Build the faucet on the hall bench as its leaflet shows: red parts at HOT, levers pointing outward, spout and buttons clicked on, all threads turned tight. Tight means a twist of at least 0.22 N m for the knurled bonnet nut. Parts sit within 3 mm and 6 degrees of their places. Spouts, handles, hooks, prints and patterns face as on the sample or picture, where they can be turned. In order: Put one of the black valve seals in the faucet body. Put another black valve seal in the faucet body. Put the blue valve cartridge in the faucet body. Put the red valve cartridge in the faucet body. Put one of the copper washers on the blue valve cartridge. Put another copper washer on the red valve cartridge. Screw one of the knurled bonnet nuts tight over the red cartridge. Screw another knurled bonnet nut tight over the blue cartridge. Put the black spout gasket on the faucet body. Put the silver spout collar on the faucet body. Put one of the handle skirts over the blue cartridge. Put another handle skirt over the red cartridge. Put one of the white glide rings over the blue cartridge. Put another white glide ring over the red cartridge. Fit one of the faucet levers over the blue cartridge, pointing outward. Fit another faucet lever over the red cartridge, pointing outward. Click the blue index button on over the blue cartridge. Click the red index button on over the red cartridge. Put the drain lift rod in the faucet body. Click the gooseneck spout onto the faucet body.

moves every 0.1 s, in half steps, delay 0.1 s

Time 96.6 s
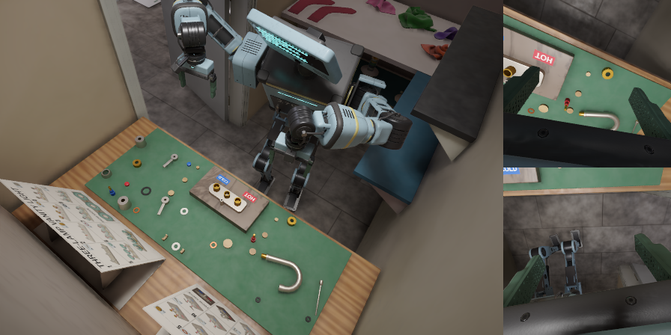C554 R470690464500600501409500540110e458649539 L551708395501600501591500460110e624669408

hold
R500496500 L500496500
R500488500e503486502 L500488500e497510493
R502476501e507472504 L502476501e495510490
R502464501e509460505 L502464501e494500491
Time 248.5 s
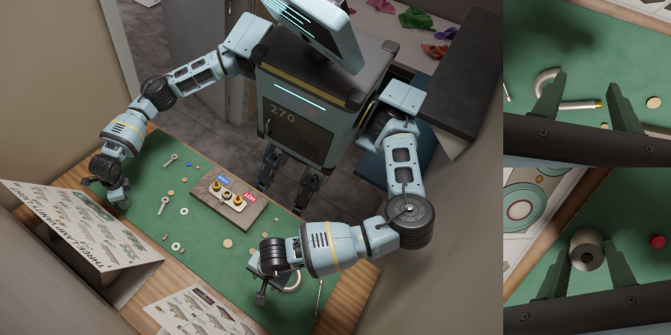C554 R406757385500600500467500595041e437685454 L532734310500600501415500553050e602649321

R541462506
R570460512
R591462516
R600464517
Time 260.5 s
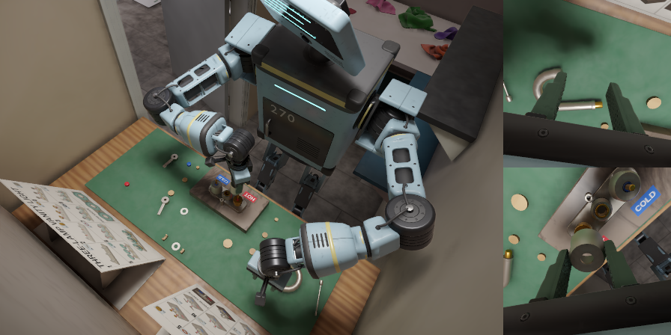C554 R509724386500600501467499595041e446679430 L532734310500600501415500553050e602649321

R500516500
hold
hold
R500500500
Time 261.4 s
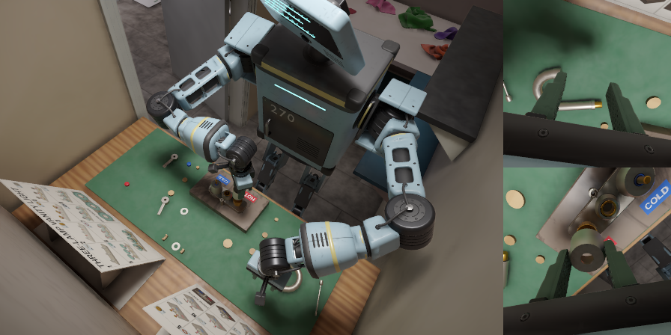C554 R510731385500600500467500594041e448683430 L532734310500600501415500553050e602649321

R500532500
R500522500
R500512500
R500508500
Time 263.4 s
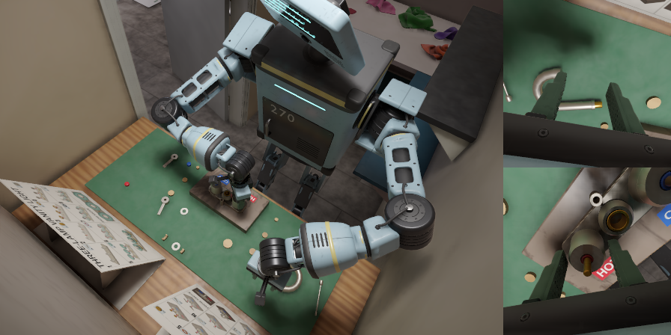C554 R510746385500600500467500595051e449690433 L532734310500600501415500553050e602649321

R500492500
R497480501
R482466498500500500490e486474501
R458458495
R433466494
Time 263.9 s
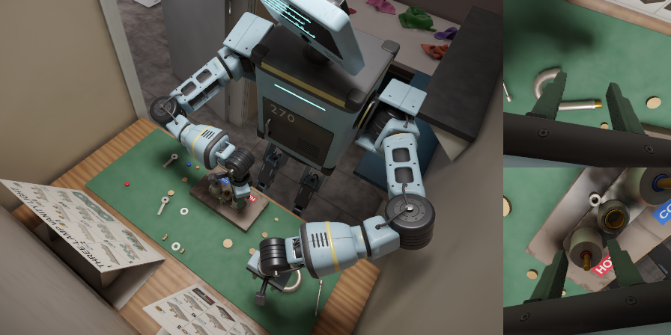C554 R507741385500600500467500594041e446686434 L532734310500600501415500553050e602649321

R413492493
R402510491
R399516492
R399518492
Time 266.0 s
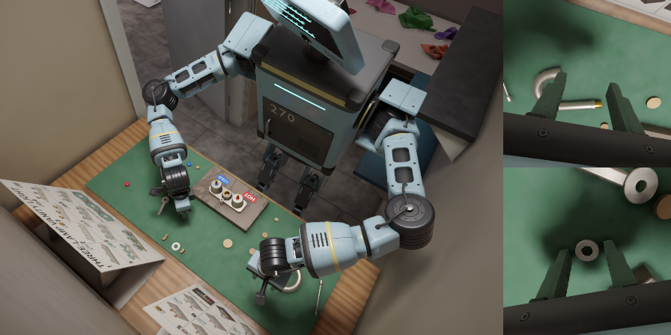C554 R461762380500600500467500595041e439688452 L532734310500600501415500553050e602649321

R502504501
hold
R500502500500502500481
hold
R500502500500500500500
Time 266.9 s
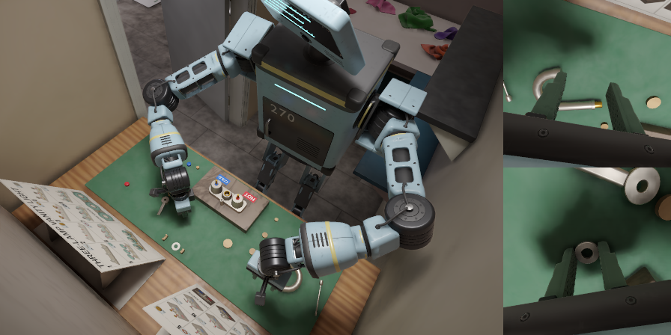C554 R461763381500600500468500595027e439688452 L532734310500600501415500553050e602649321

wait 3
R501488498
R503472499
R509448505e486472503
R516430512
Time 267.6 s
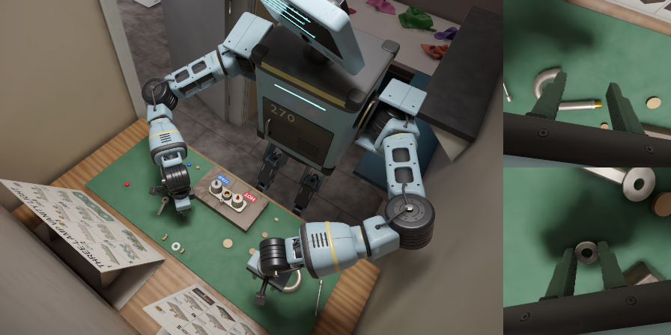C554 R462757381500600500468500595027e438685452 L532734310500600501415500553050e602649321

R531422522
R548424529
R561436538
R569448545
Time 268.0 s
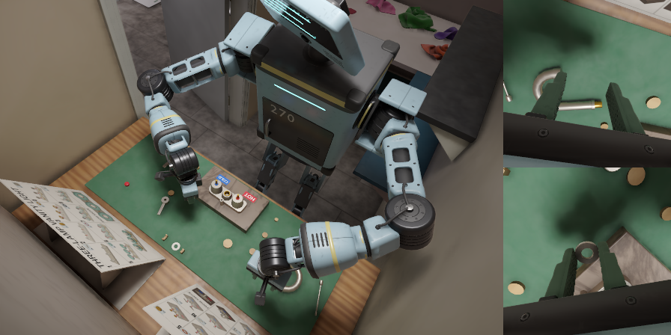C554 R471741387500600500468500595027e435680455 L532734310500600500415500553050e602649321

R572456547
R569460545e499488494
R561468538
R549480530
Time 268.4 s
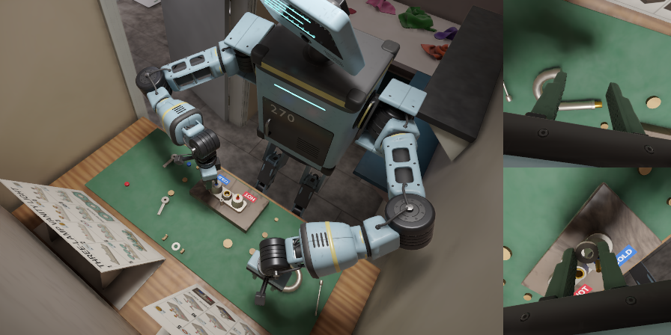C554 R486733396500600500468500595027e435678454 L532734310500600500415500553050e602649321

R531500519
R514512508
R505512503
hold
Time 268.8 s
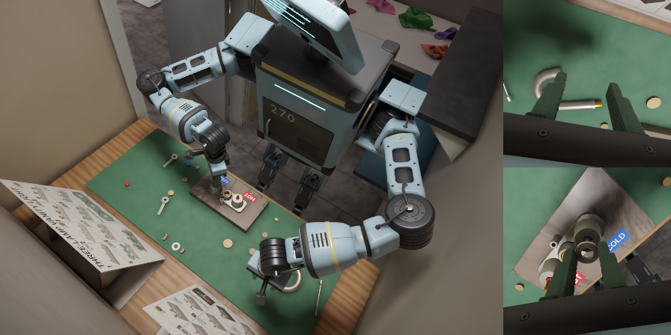C554 R490733399500600500468500595027e435680454 L532734310500600501415500553050e602649321

hold
hold
R498510499
R498522499
R500530500
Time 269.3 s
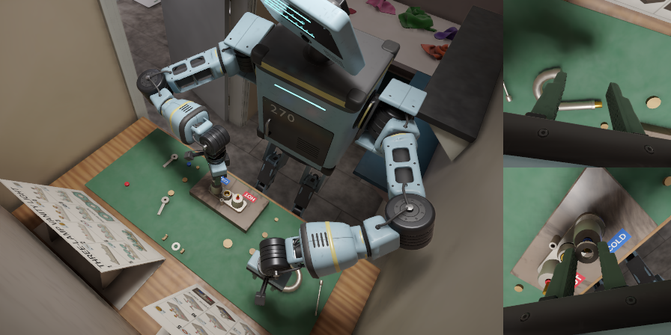C554 R490736399500600500468500595027e436681454 L532734310500600500415500553050e602649321

R502532501
R500524500
R500514500
R500510500
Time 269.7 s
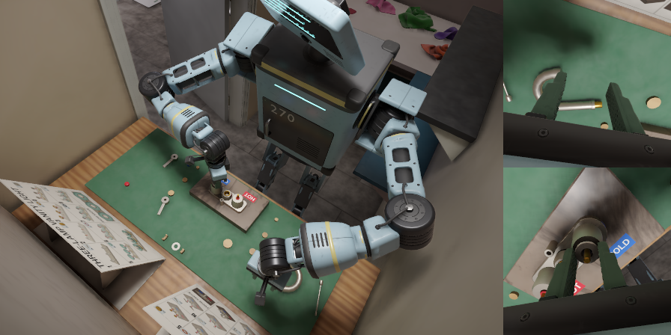C554 R490740399500600500468500595027e436683454 L532734310500600501415500553050e602649321

R500508500
hold
hold
R500502500500500500510
hold
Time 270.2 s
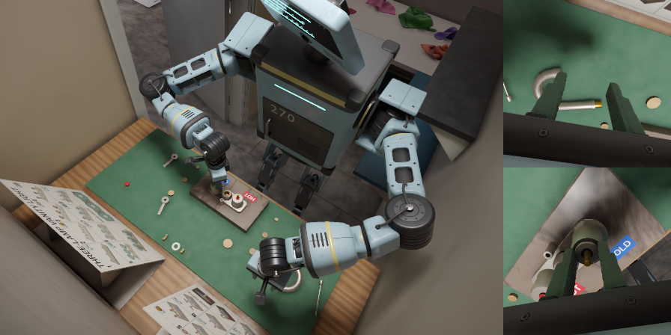C554 R490742399500600500468500595027e436684455 L532734310500600500415500553050e602649321

hold
hold
R500494500
R500482500
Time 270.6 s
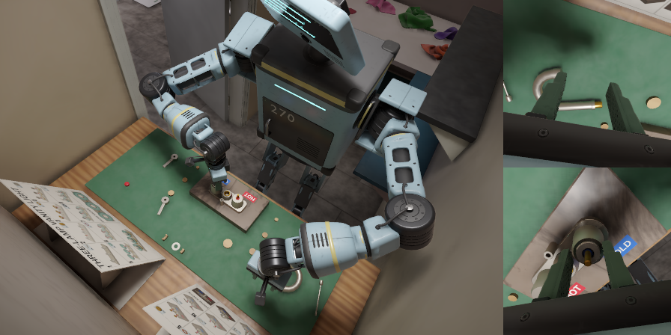C554 R490742399500600500468500595037e436684454 L532734310500600501415500553050e602649321

R495462490500502500504
R482442475500504500500
R470454453500512500500e497470477
R459488433500526500500e504486470
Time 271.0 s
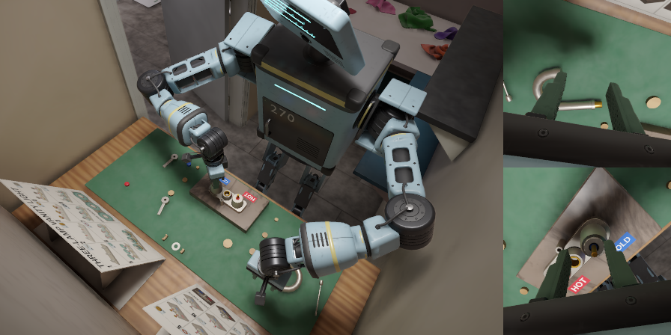C554 R487732394500600500472500596041e436678452 L532734310500600500415500553050e602649321

R453520420500536500500e512504465
R451536419500540500500
R451542419500540500500
R452546421500538500500
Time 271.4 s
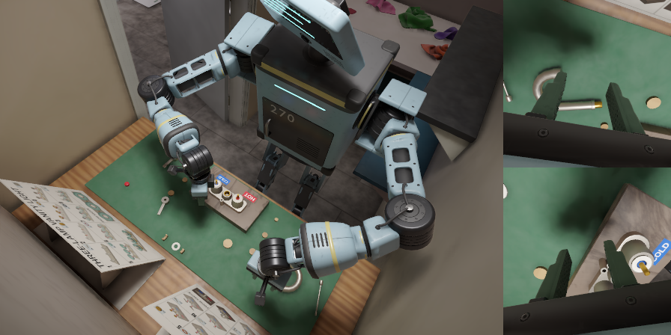C554 R476738377501600501499499600041e439681444 L532734310500600500415500553050e602649321

R452548421497538501500
R450548420497540501500
R450546420499540502500e535512446
R452546421499540502500e544508440
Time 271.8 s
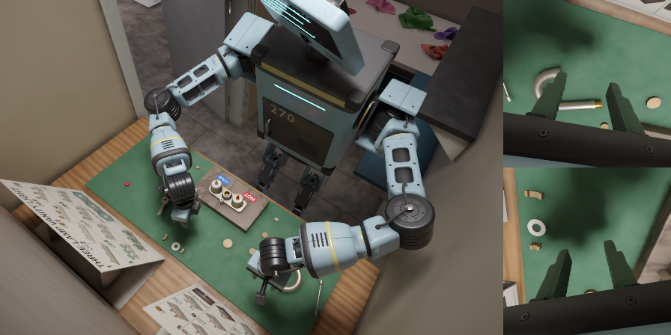C554 R467747362501600501525499597041e444684436 L532734310500600500415500553050e602649321

R460544428499534502500e546510444
R467540442497528501500e545510450
R478538463499520502500
R486528480
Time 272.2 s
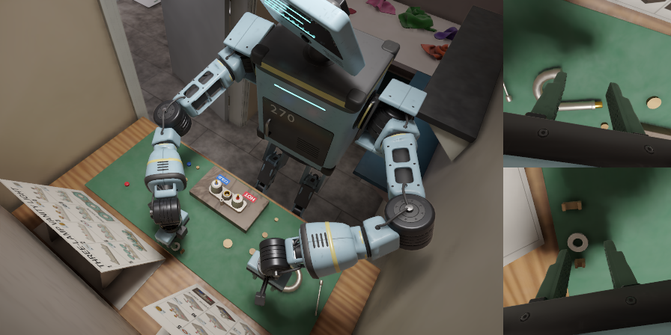C554 R459756348501600501547499588041e454686424 L532734310500600501415500553050e602649321

R497522493
hold
hold
hold
R498510499
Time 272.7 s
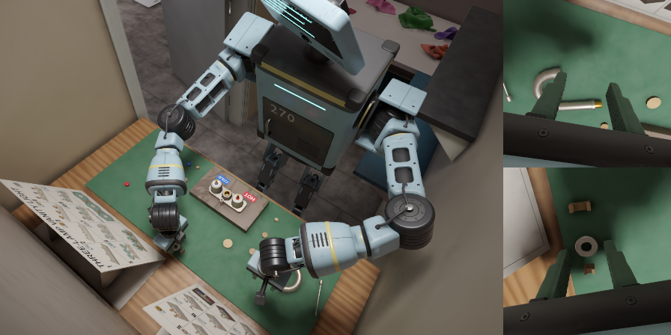C554 R459759346500600501549499587041e457687421 L532734310500600500415500553050e602649321

R498518499498500499500
R500520500
R500514500
R503508499
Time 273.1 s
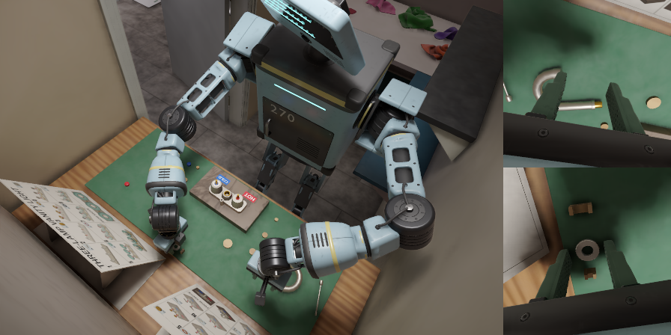C554 R458762346501600500549500587041e458689421 L532734310500600501415500553050e602649321

hold
R500502500
R500502500500500500481
hold
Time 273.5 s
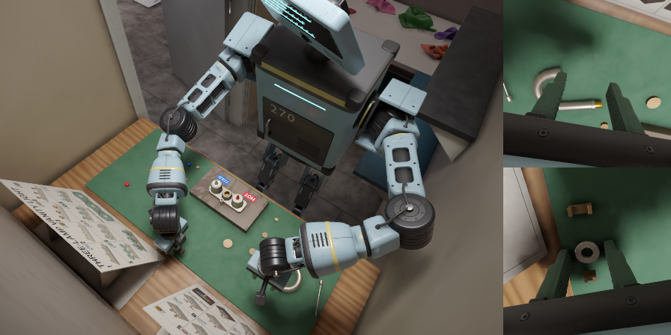C554 R458763346501600500549500587041e458689421 L532734310500600500415500553050e602649321

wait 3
R500502500500500500494
hold
hold
R503486502
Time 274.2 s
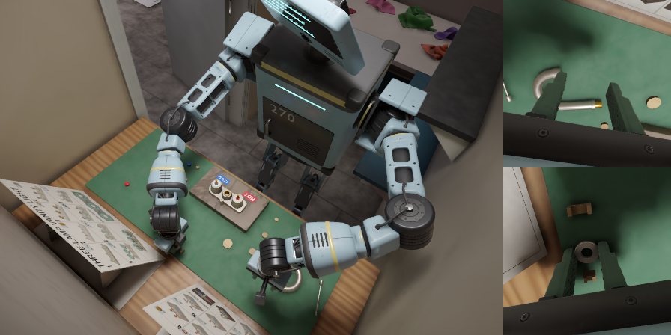C554 R459763346501600500549500587028e459689421 L532734310500600501415500553050e602649321

R511470509500496500500
R534456525500484500500
R559452546500472500500
R576452556500464500500e459486540
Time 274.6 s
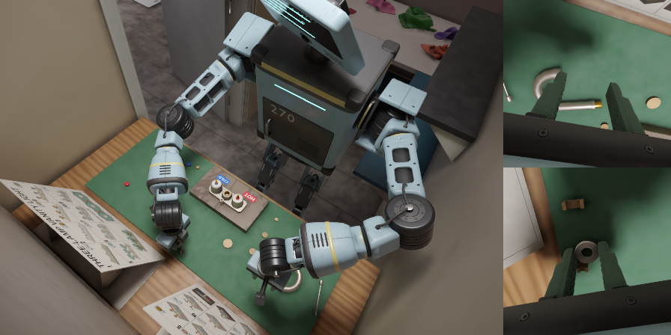C554 R462758349500600500544500590028e455688424 L532734310500600501415500553050e602649321

R582454562501462498500e467484534
R585456564503460499500e477488526
R586454562503460499500e484488518
R585456564503460499500e488490509
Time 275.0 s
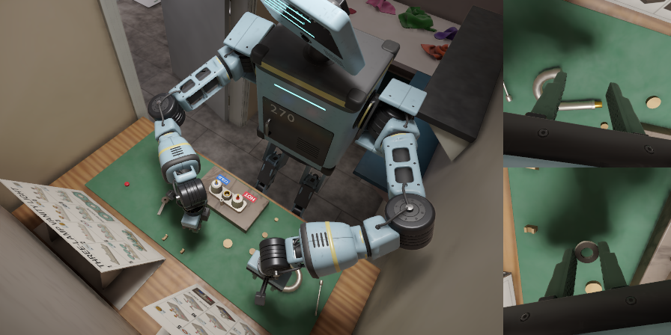C554 R479747361500600499518501598028e447685432 L532734310500600500415500553050e602649321

R583454563500460500500e491488504
R583456563500460500500
R583454560503460499500
R575462553503464499500
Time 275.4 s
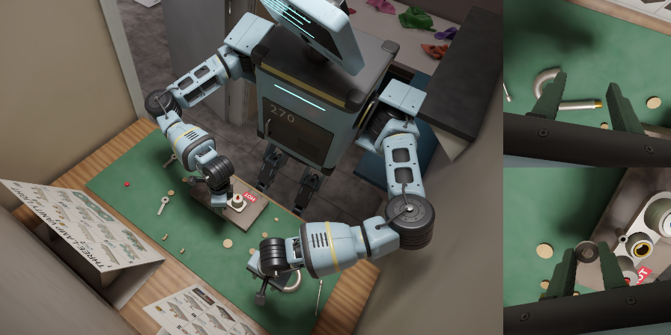C554 R498736377500600499485501599028e446683433 L532734310500600500415500553050e602649321

R563472543501470498500
R539494529501482498500
R519512514
R509514505
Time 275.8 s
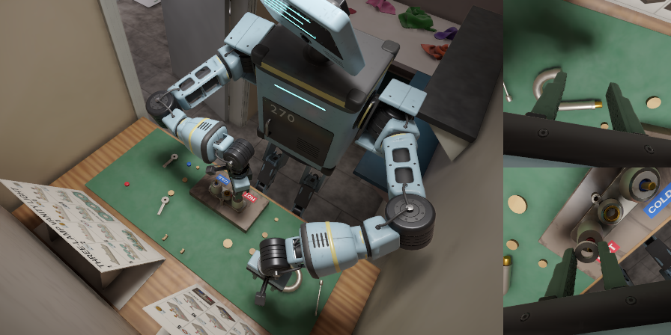C554 R509732385501600500468500595028e447683431 L532734310500600501415500553050e602649321

hold
hold
hold
R498510499
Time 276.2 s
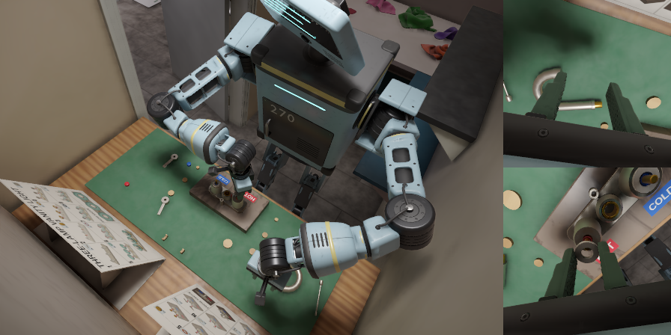C554 R510734385501600500468500595028e448684430 L532734310500600500415500553050e602649321

R497522501499500502500
R499530502
R500530500
R500524500e502504501
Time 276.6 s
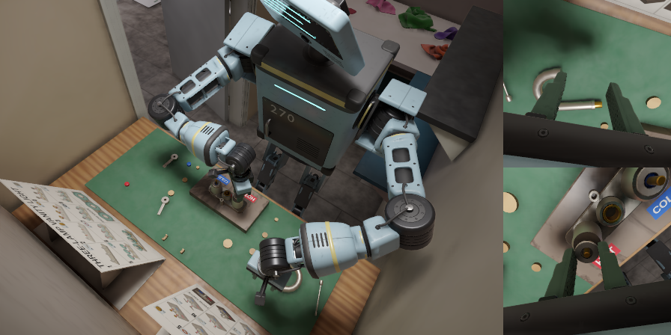C554 R510739385500600500468500595028e448686431 L532734310500600501415500553050e602649321

R500516500
R498508499500500500500
R500508500
hold
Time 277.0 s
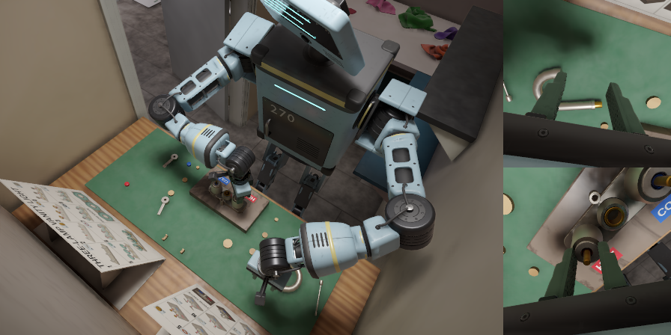C554 R510741385500600500467500595028e448686432 L532734310500600500415500553050e602649321

hold
R500502500500500500510
R500502500500500500509
hold
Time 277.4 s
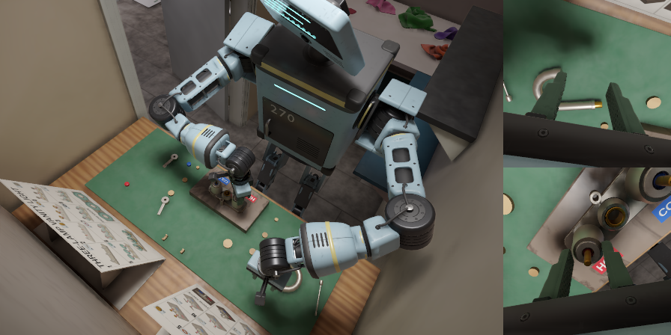C554 R510742385500600500467500595037e448687431 L532734310500600501415500553050e602649321

hold
R500500500
R499488502
R493474500500498500504
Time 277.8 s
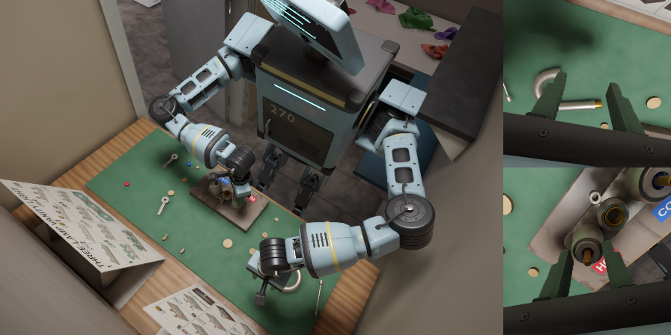C554 R510741385500600500467500595037e448687431 L532734310500600501415500553050e602649321

R468464502500486500500
R440468506500472500500
R419490506500454500500
R406518508500442500500
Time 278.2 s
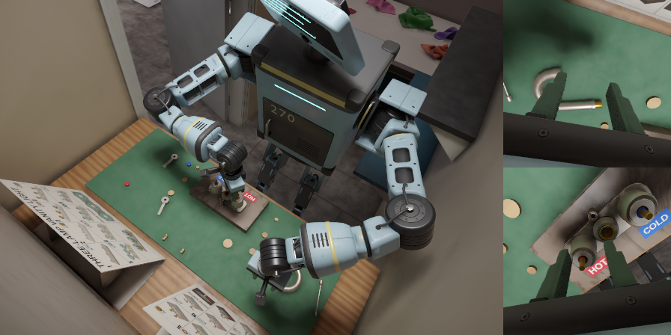C554 R501735386500600500454500589041e444682435 L532734310500600500415500553050e602649321

R401530508500436500500
R400530509500434500500
R401530508500434500500e475478555
R400532509499436502500
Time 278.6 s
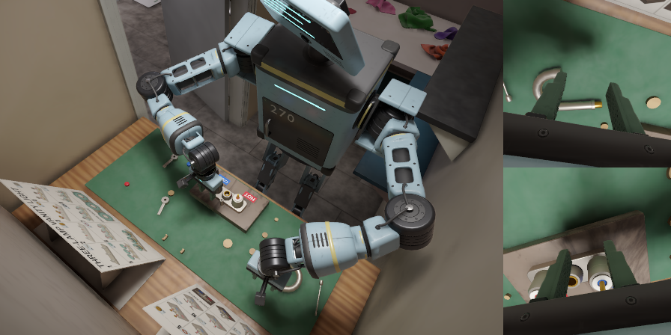C554 R478742388501600500415501553041e435677451 L532734310500600500415500553050e602649321

R401530508499436502500
R400530509502434501500
R401530508500434500500
R404530507499438502500
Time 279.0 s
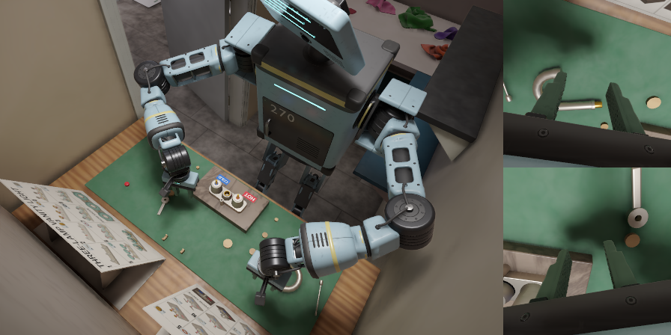C554 R459748389501600500401501514041e433675458 L532734310500600501415500553050e602649321

R420530507499446502500
R439528505500458500500
R463526503500476500500
R486522501
